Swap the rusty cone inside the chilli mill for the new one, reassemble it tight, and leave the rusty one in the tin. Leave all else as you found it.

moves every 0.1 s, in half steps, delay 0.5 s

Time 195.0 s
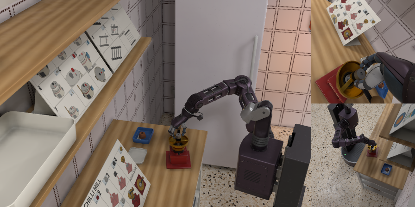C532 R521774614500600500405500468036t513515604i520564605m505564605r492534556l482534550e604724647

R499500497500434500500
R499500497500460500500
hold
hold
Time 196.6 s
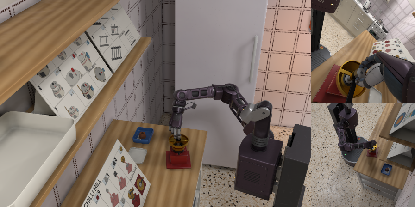C532 R521774614500600499472499404024t513520605i521558606m505557605r492534556l482533550e589734647

R501498498502528501500t501513497i499491498m500494498l501500498
R501498498502560501500r500500498e547484510
R501498498500582500500r500500498l500500498
R502498497500588500500t502515496i498490497m500494498r500500498l500500498
R501500498500590500500t503517495i497489497m500493497r500500498e549462498
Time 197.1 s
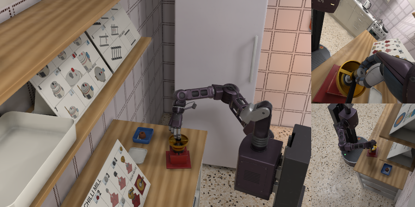C532 R521774614500600499472499404021t513523604i520557606m505555605r492534554l482533549e589734647

R501498498500590500500t504518495m500492497r500500498l500500498
R499498497500588500500r500500498
R500500496500590500500r500501498l500501498e509460484
R500498496500590500500
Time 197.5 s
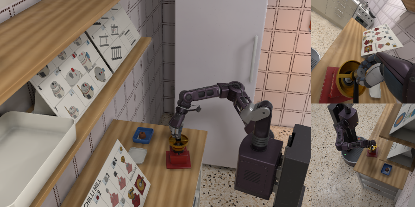C532 R521774614500600500436500423020t511523604i521556606m505555605r492534552l483533546e596732648

R499498497500592500500
R499498497500590500500
R497498496502590501500t505518494r500501499l500501499
R497498496502564501500
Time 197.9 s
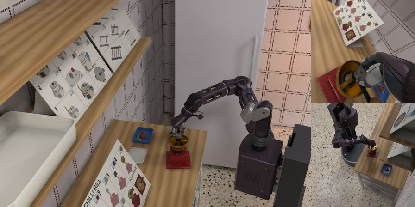C532 R521774614500600501404500473020t511523604i520556606m505554605r492533549l482533544e604724647

R497498496502530501500
hold
Rt507519494r499501499
hold
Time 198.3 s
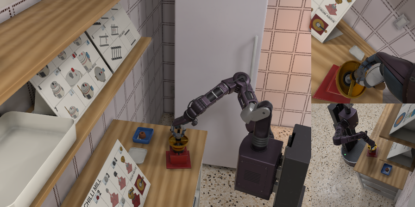C532 R521774614500600500406500533020t511522605i520555606m505554605r492534548l482534543e601716642

Rt504511497i499494498m500496498r500501500
Rt500502500i500499500m500499500r501499500
Rt499498500i500502500m500502500
Rt500497500i500504500m500504500r500499500
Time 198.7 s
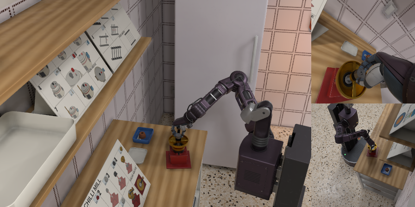C532 R521774614499600501414499552020t511522604i520555606m505554605r492535547l482535543e596713639

Rt500493500i500509500m500509500r500500501l500500501
Rt502494500i500507500m500509500r500500503l500499503
Rt502496500m500506500r500499503l500498505
Rt501500500r500499505l500499504
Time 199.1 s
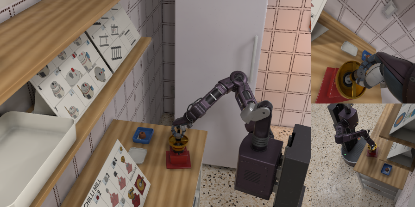C532 R521774614499600501414499552022t511521605i520556606m505554605r492535547l482535542e596713639

Rl500500502
Rt500501500r499500503l500500501
R501500498500490500500r499500503l501499503
R501500498500462500500
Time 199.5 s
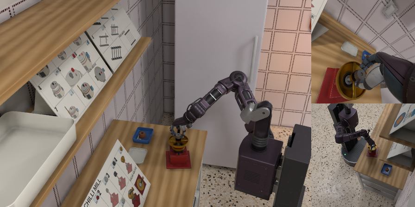C532 R521774614500600501414499552036t511514605i520563606m505563605r492535549l482534544e595712639

R501500498500438500500r500500502l500500501
R501498498500426500500l500500501
R499498497500424500500
R499498497500424500500e523532520
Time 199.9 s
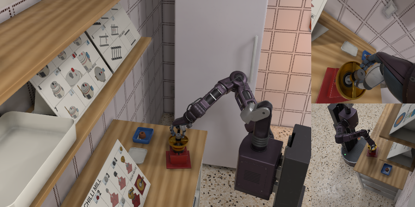C532 R521774614500600501414499551036t512515605i520564606m505564605r492534553l482533547e595713639

R499500497500424500500
R499498497499422502500
R501500498499422502500
R501500498500424500500
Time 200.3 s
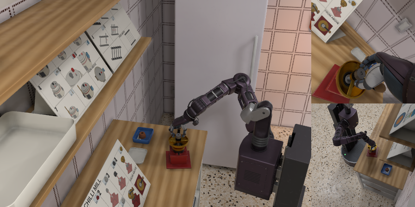C532 R521774614500600501401500513036t512515605i520564606m505564605r491534556l482533550e601718644

R501500498500422500500
R499500497500422500500e462524499
R499500497502422501500
R500498496502424501500
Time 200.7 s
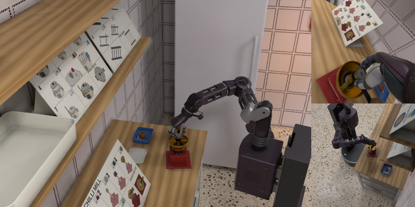C532 R521774614500600500408500462036t512515605i520564606m505564605r492534556l482532550e604725647

R500498496500434500500
R499500497500460500500
hold
hold
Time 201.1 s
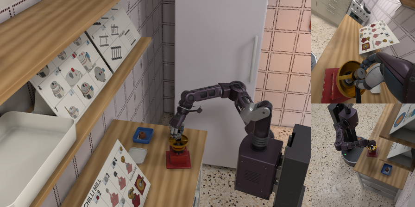C532 R521774614500600500439500421036t512515605i520564606m505564605r492534556l482532550e598732649

hold
Rt500504500i500495500m500497501
Rt500505500i500494500m500496501
Rt500505500i500494500m500495500
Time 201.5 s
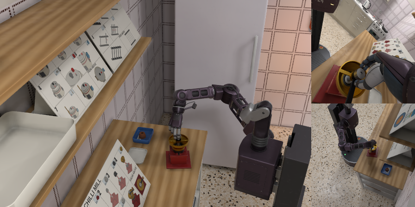C532 R521774614499600499472499404036t512515605i520564606m505564605r492534556l482532550e590735647

Rt500505500i500494500m500494500
Rt500505500i500494500m500494500
Rt500502500i500499500m500495500
Rt500503499i500496499m500498499
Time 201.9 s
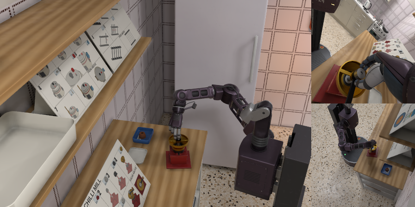C532 R521774614499600500472500404033t512516605i520562606m505563605r492534556l482532550e589735647

Rt501513496i499491497m500494497r500500498l500501499
Rt502521493i498487496m500491496l501500498
Rt502520494r500500497
R501498498500502500500l501500498
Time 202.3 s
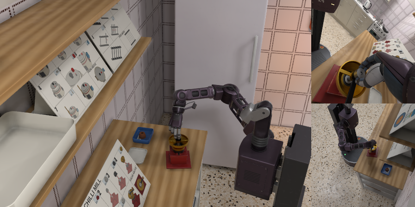C532 R521774614499600500472500404024t512520605i520557606m505556606r492534556l482532550e589735647

R501498498500522500500m499491496r500500498l501500498
R501498498500546500500t502520493r500500498e539486508
R501498498500564500500i498487496r500500498l500500498
R501498498500568500500t504520494m500492497r500500498l500500498
R502498497500570500500t505522493i498486496m500491497r500500498
R502498497502568501500t506521493r500500498l500500498e539472499
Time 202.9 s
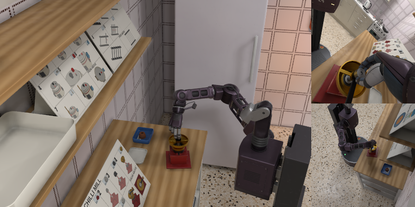C532 R521774614500600500472500404021t512522604i520556606m506556605r492534553l483533548e590735647

R500498496500560500500t506522493r500501498
R500498496500550500500t507524491i497485495m500490496l500501499
R500498496500544500500t507526490i497484495l500501499
R500498496500542500500r500501499
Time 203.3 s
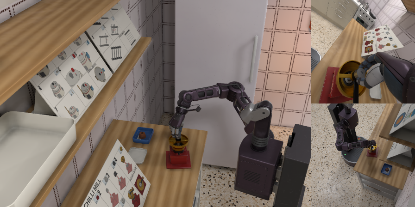C532 R521774614500600500439500421020t510523604i521556606m505554604r492534551l482533546e597732648

R500498496500542500500t507523491i497486495m500491496l500501499e508470490
R500498496500542500500t508526490i496485494m500490496
R500498496502542501500r500501499
R500498496500542500500t509526490l500501500
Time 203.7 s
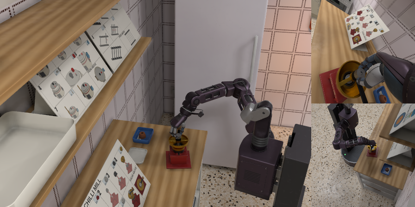C532 R521774614500600500412500452019t510523604i521555606m505554604r492534549l482533544e603727648

R500498496501542498500e491494495
R500498496501542498500
R500498496501542498500
R498498495500540500500
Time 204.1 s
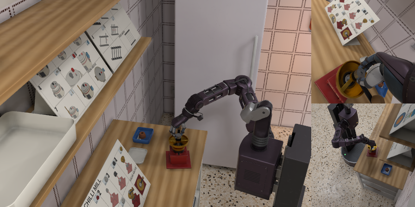C532 R521774614499600500402499479019t510523604i521555606m505554604r492535548l482534543e604722646

R498498495500530500500
hold
hold
hold
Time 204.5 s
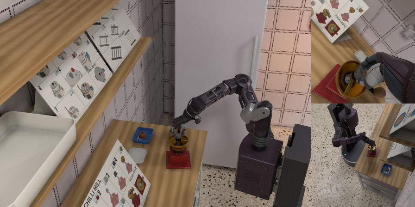C532 R521774614500600500400500508019t511523604i521555605m505554605r492536547l482535543e603720645

R499500497
Rt509527490
hold
hold
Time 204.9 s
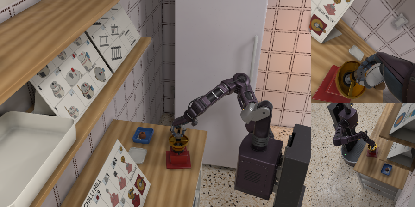C532 R521774614499600500404500528019t511523604i521555605m505554604r492536547l482535543e600718643

Rt507519494i498489497m500494498
Rt502506499i499497499m500498499
Rt500499500i500501500m500501500
Rt500497500i500503500m500504500
Rt500495500i500505500m500506500
Rt501493500i500508500m500510500r500498502l500500502
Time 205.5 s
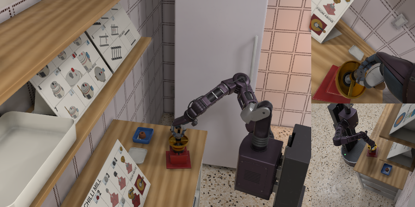C532 R521774615499600500404499528019t511523604i521555605m505554604r492536547l482535543e600718643

Rt502494500i500506500m500507501r500498505l500498504
R501498498t502497500r500499504l501498505
Rt501500500i499500500r500500503l500499503
Rm500499500r500500502
Rm500499500l500500501
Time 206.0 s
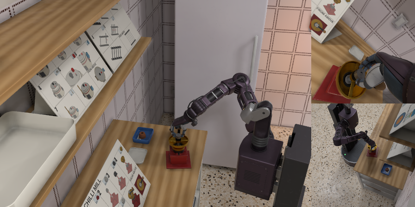C532 R521774614500600500404500528028t511518604i521559605m505558605r492536547l482535543e600718643

Rr500500502
R499500497500494500500r500500503l501499502
R499498497500468500500r500500502
R500498496500442500500
R501498498502428501500
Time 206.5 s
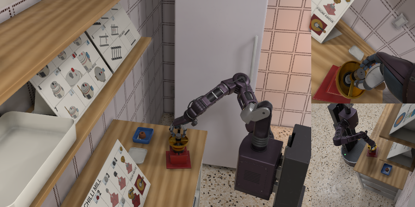C532 R521774614500600500404500528036t513515604i520563606m505564605r492534553l481534548e600718643

R501500498502424501500
R499500497500424500500
R499498497500424500500
R498498499500424500500e482532508
R500500500500424500500
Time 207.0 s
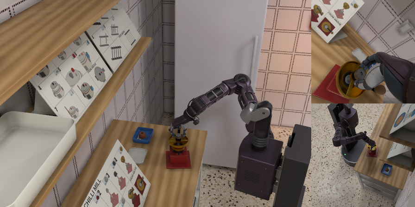C532 R521774614500600500400500509036t513515604i520563606m505563605r492534555l482533550e603720645

R499500497499424502500
R499500497499424502500
R501498498500424500500e449516492
R501498498500430500500
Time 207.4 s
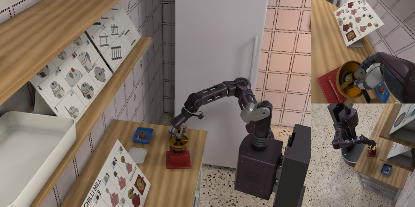C532 R521774614500600500409500459036t513515604i520563606m505563605r492534555l482533550e604728648

R500500496502456501500
R499500497502482501500
hold
hold
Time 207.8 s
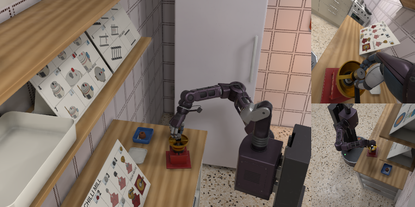C532 R521774614499600500441499419036t513515604i520563606m505563605r492534555l482533550e597734649

Rt500501500i500498500m500498500
Rt500505500i500494500m500495500
Rm500495500
Rt500505500i500494500m500494500
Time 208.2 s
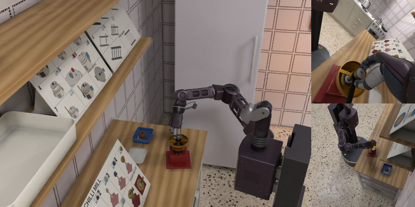C532 R521774614499600500471499404036t513515604i520563606m505563605r492534555l482533550e590735647

Rt500504500m500494500
Rt500504500i500499500m500494500
Rt500504500m500499499
Rt500501500i500497499m500498499
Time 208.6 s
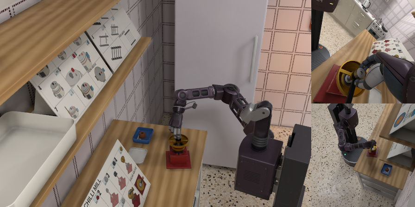C532 R521774614499600500470500404031t513517604i520560606m505560606r492534555l482533550e590735647

Rt501511497i499491498m500493497r500500499l500500499
Rt502520493i499486496m499487495r500500497l500500498
Rt502525490i498484495m499485494
R501500498500516500500l501500498
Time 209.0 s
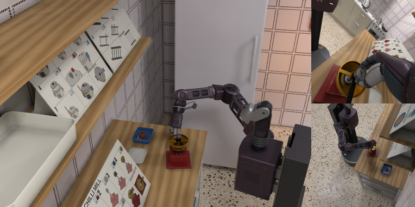C532 R521774614499600500470500404023t513521605i520558606m505556606r492534555l482533550e590735647

R504498497500542500500t503525491i497484495r500500498l501501498
R504498497500562500500t502521493i498486496m500489496r500500498e550484509
R501498498500568500500t503518494i498488496m501490496r500500498l500500498
R501498498500570500500t505521492i498487496m501489495r500500498l500500498
R501500498500570500500t506524491i498486495m500487494r499500498
R501498498500564500500t506525490i498485495m499486494r499500498l500500498e531472497
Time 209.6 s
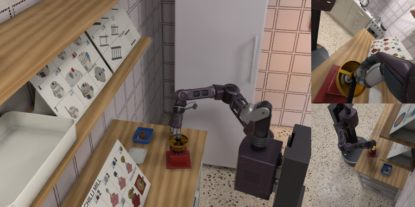C532 R521774614499600500464500407019t512524604i520556605m504554605r492534552l483533547e591735647

R501498498500552500500r500501498l500501499
R501498498500546500500t507525490l500501499
R501498498500542500500
R501498498502542501500t509525490r499501499l500501499e508472490
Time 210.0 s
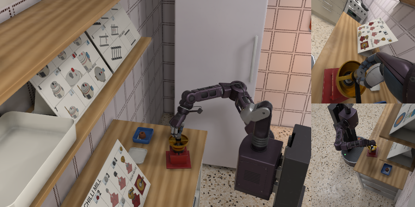C532 R521774614500600500426500432019t510523604i520555605m506554605r492534550l482533545e599732649

R499498497502542501500
R499498497500542500500
R499498497500544500500t511525490i496486495r500501500
R499498497500544500500
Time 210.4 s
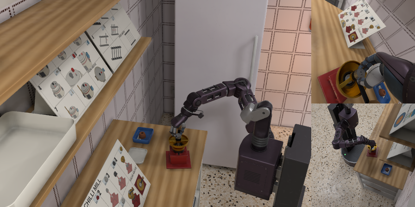C532 R521774614500600500407500462018t509524604i522555605m505554605r492535548l482534543e604727648

R499498497500544500500
R499498497500536500500t513526490e489478487
R499498497500526500500
R501498498500518500500
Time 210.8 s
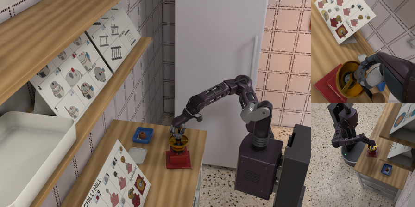C532 R521774614499600500401499490018t508524604i522554605m505554605r491535547l482535543e604722646

R501498498501516498500t515527489
R499498497501516498500
R499498497500516500500
R499498497500512500500t516527489i496486495
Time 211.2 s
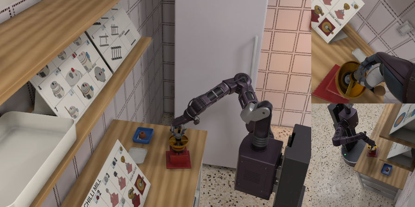C532 R521774614499600500401499516018t508523604i521554605m505554605r491536547l482535543e602718644

hold
Rt517527489i496485495
hold
hold
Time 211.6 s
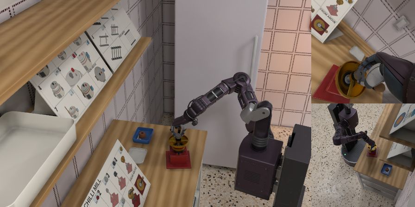C532 R521774614500600500403500525018t508523604i521554605m505554605r491536547l482535543e601716643

Rt513520493i498489496m500491496
Rt504506499i499497499m500497499
Rt500499500i500501500m500501500
Rt500497500i500503500m500504500
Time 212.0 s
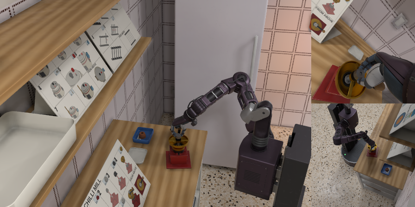C532 R521774615500600500404500529019t508523604i520555605m505554605r491536547l482535543e600716642

Rt501495500i500505500m500506500
Rt504483499i500518499m500519499r500500503l500499501
Rt505478500i500518500m500519500r500499503l500498504
R501500498t504486500r500498506
Rt502495500i500505500l501498504
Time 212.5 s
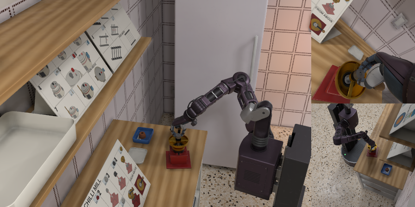C532 R521774615500600500404500529022t507521604i520556605m505555606r491536547l482535543e600716642

Rm500501500r500500503l501500504
Rt500502500r500500502
Rr500500502l500500501
Rl500500501
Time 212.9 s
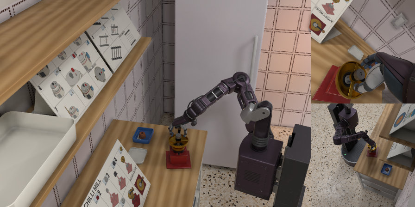C532 R521774614500600500404500529057t511503604i520573605m505573605r492535550l482534545e600716642

hold
R499494497
R499476497
R503454495
R510438483497492501500
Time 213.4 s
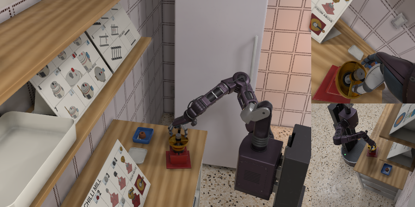C532 R521774614500600500404500529060t512503604i520576605m505576605r492534555l482533549e600716642

R516432468493484501500e527480492
R523438454489474499500
R528446445489468499500
R530452439487466499500
R530454439487466499500
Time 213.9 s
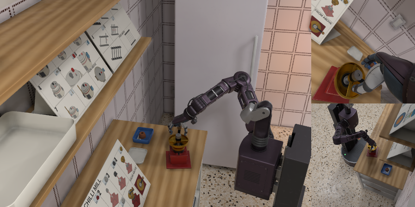C532 R521770614500600500404500529060t512503604i520576605m505576605r492534555l482533550e601714641

R530454439487466499500
R530452437487464499500
R530452437485464498500
R530454439486466497500
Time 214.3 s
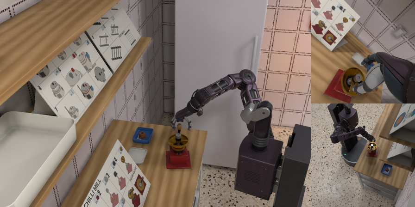C532 R525757606501600495401501514060t512503604i520576605m505576605r492534555l482533550e606711641

R529456440486468497500e496494495
R527460444488470498500e496494495
R520468456491476500500e495496497
R514478471493482501500
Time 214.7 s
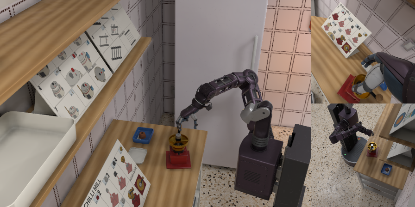C532 R531748594503599486400501490060t512503604i520576605m505576605r492534555l482533550e608712641

R506490485
hold
hold
hold
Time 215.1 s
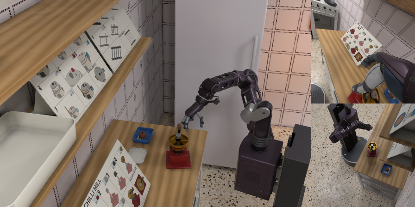C532 R537739583508597479405501469060t512503604i520576605m505576605r492534555l482533550e607710640

hold
hold
hold
hold
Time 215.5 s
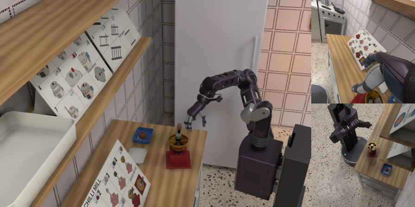C532 R539736579509597477408499461060t512503604i520576605m505576605r492534555l482533550e607711640

hold
hold
hold
hold
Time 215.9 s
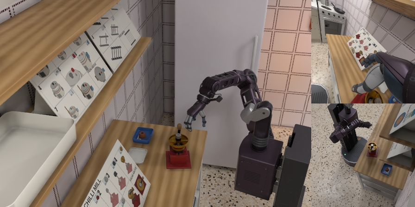C532 R539736579509597476408499461060t512503604i520576605m505576605r492534555l482533550e607711640

hold
hold
hold
hold
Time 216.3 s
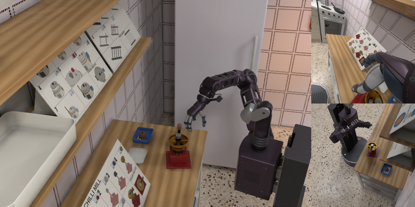C532 R539736579509597476408500461060t512503604i520576605m505576605r492534555l482533550e607711640

done
